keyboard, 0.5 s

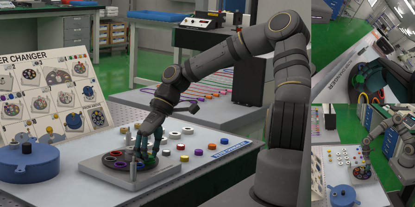R 2 476 1262, 0 100 0, -70 0 -71, 19, tips 13 22 105, 20 53 105, 6 53 105. Base. Camera 537, 1 26 97, 100 -4 0

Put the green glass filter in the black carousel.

> d1 r2 q3 z4 thumb -1 -14 3 index 1 7 1 middle 0 8 2
